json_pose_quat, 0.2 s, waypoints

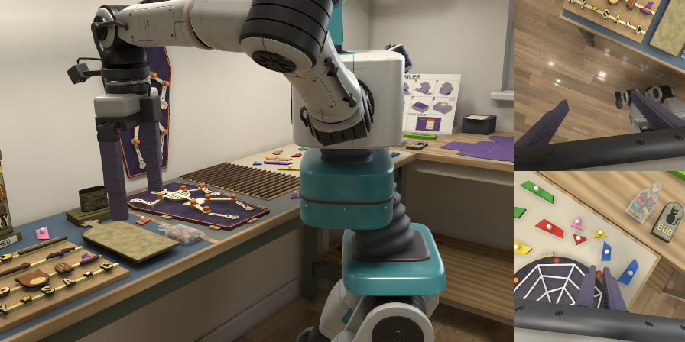R -49 -888 80, -3 -34 -94, -100 7 1, 14. L 360 362 237, 0 0 -100, 0 -100 0, 128. Base. Camera 31 1057 478, 19 -95 -27, -98 -18 -4
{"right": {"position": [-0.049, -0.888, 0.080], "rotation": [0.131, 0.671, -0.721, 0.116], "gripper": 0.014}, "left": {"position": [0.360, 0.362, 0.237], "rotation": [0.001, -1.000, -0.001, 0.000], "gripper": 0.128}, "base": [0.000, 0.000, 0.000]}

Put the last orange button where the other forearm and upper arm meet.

{"right": {"position": [-0.011, -0.848, 0.088], "rotation": [0.122, 0.702, -0.691, 0.123], "gripper": 0.000}, "left": {"rotation": [0.000, -1.000, -0.001, 0.000]}}
